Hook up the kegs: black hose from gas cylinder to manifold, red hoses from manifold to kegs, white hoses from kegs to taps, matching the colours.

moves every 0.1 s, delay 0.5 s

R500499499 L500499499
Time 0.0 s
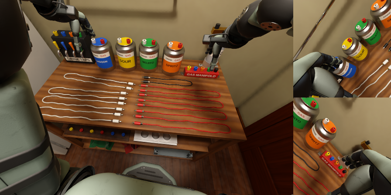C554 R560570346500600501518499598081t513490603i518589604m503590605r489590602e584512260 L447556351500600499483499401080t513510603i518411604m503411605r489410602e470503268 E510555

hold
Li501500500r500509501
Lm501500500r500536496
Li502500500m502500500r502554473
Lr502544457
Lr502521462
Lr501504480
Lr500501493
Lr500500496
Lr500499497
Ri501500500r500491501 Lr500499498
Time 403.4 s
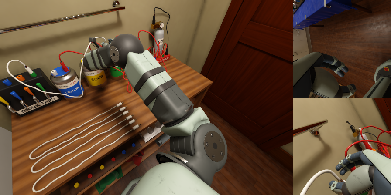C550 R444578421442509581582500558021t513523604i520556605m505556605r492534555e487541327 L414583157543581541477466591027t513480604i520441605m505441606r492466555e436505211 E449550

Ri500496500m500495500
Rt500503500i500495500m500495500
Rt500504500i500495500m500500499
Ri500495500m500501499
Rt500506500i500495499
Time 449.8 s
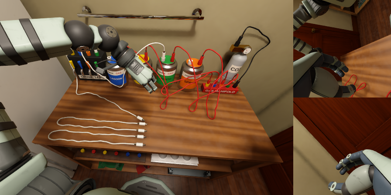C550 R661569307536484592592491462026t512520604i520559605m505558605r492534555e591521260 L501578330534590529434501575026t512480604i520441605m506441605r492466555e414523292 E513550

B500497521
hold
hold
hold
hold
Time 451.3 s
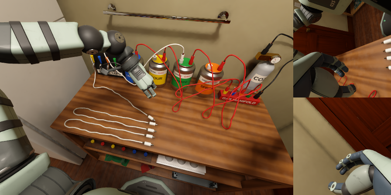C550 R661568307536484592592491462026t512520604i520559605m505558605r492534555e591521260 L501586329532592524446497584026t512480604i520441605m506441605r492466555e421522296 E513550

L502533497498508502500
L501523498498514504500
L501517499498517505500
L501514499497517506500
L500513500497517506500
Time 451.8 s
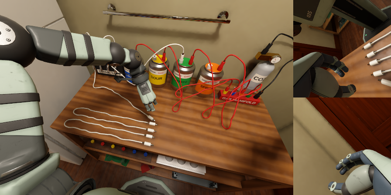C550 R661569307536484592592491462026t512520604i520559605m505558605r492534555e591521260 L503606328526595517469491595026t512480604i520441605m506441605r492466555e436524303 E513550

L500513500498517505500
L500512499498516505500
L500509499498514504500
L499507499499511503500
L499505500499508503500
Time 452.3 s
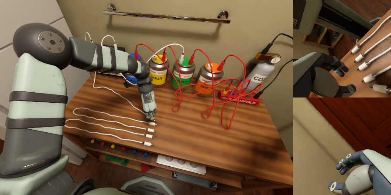C550 R661569307536484592592491462026t512520604i520559605m505558605r492534555e591521260 L504619327522597507493495600026t512480604i520441605m506441605r492466555e450529309 E513550

L499503499
hold
hold
hold
hold
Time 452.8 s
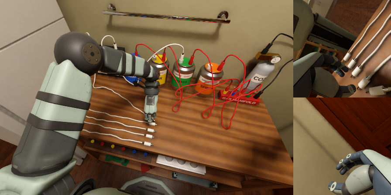C550 R661569307536484592592491462026t512520604i520559605m505558605r492534555e591521260 L504625327515599498520499598026t512480604i520441605m506441605r492466555e464533309 E513550

L501508497501500502500
L502518495501501504500e518510500
L503525493501501505500
L503526493501500505500
L502522495501500504500
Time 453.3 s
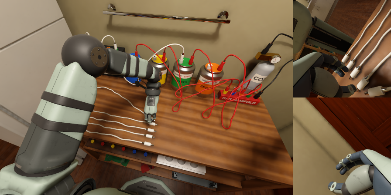C550 R661569307536484592592491462026t512520604i520559605m505558605r492534555e591521260 L504626327513599497523500597026t512480604i520441605m506441605r492466555e467534309 E513550

L500515497501500502500
L499508498
L498504498
L498502498
L499502498
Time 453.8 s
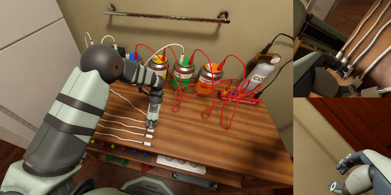C550 R661569307536484592592491462026t512520604i520559605m505558605r492534555e591521260 L505635324507600498524500597026t512480604i520441605m506441605r492466555e474539309 E513550

L499503498
L499504498m499498501
L499504498
L499505498
Lm500496501
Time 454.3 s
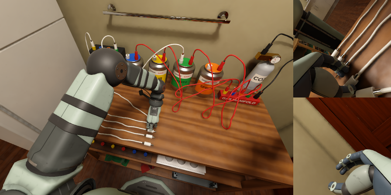C550 R661569307536484592592491462026t512520604i520559605m505558605r492534555e591521260 L505640324505600499524500597025t512480604i520442605m506442605r492466555e476542310 E513550

Lt501499501m500496502
hold
Lm500495502
Lt500499500
hold
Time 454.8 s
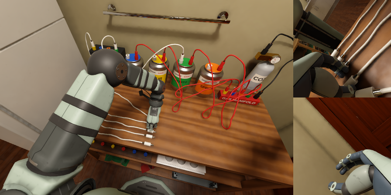C550 R661569307536484592592491462026t512520604i520559605m505558605r492534555e591521260 L505640324505600498524500597025t512481604i520442605m505444604r492466555e476542310 E513550

Lt500500499m500494502
hold
hold
L499504498t500496500i500502500m500501501
L499503498i500504500m500503500
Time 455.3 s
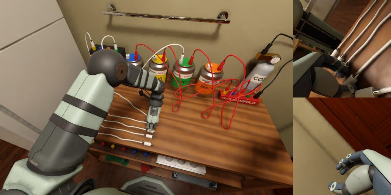C550 R661569307536484592592491462026t512520604i520559605m505558605r492534555e591521260 L505640324505600498524501597025t513480605i520442605m505443605r492466555e476542310 E513550

Lt500498500i500502500m501500500
Lt500494499i500503500m500502500
Lt501486496i499506498m500506498r500500498
L499504500t502478492i499510497m499510497
Lt502483494r500500497
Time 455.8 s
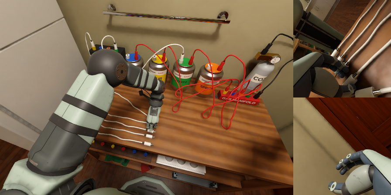C550 R661569307536484592592491462026t512520604i520559605m505558605r492534555e591521260 L505640324505600498524501597022t513478604i520442605m505444605r492466555e476543310 E513550

Lt501489496i499505499m500505499
Lt500495499i499503500m500503500r500500498
Lt499500500i500500501m501500500r500500498
Lr500500498
Lt499500500r500499498
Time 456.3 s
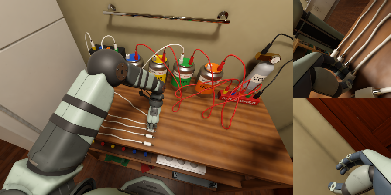C550 R661569307536484592592491462026t512520604i520559605m505558605r492534555e591521260 L505640324505600498524501597008t513470603i520448604m505449604r492466554e476542310 E513550

Li500500499
Lt500499500i500500499r500500501
L499504499t500499500i500499500
Lt500499500i500500501
Lm500499501
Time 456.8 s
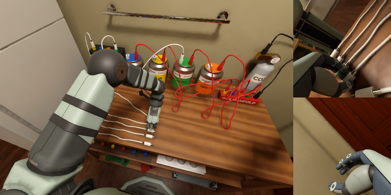C550 R661569307536484592592491462026t512520604i520559605m505558605r492534555e591521260 L506640324505600498524500597010t513472603i520447605m505449604r492466550e476542310 E513550

hold
Lt500502500i500502500m500496502r500500505
Li500505500
Li500506500
Lt500497499i500501499m500498501r500500501
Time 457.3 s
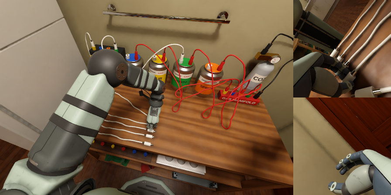C550 R661569307536484592592491462026t512520604i520559605m505558605r492534555e591521260 L506641324505600498524500597012t513473604i520447605m506450603r492466551e476543310 E513550

Lt501488497i499503498m500501500r500500498
Lt502481494i499506497m499505498
Lt502481494i499509497m499507498r500500497
L498497498m500507497
L498492498m500507497r500500498
L499485499r500500498
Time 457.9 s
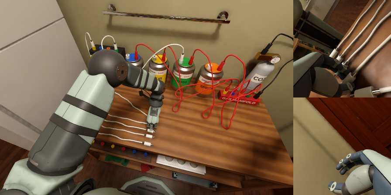C550 R661569307536484592592491462026t512520604i520559605m505558605r492534555e591521260 L506641324505600498524500597013t513475604i520450606m505449604r492466556e476543310 E513550

L500479499r500500498
L499477499
L499479499r500500498
L499487499
hold
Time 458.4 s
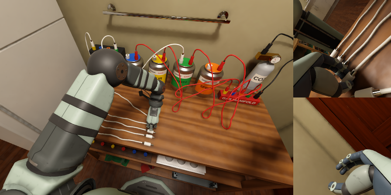C550 R661569307536484592592491462026t512520604i520559605m505558605r492534555e591521260 L505640323505600499524500597010t513472604i521449605m505448604r492466552e476542310 E513550

Lr500499498
hold
hold
hold
Lt503483494r500499499
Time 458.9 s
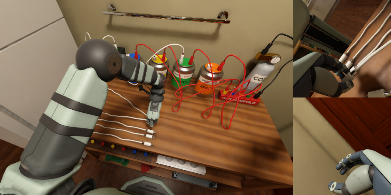C550 R661569307536484592592491462026t512520604i520559605m505558605r492534555e591521260 L505631323505600499524500597010t513472604i521449605m505448604r492466549e474536307 E513550

L498500499
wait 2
Li497510496m500508497
hold
L499495499500498500500t503481493i498512496m499509496
L498489499501494499500t503480492
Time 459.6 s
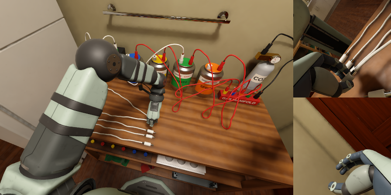C550 R661569307536484592592491462026t512520604i520559605m505558605r492534555e591521260 L505631323505600499524500597010t513472604i521449605m505448604r492464547e474536307 E513550

L497480498501489498500t502480492
L496473497501485498500
L496468497501483498500
L496466497501482498500
L497465496501481498500
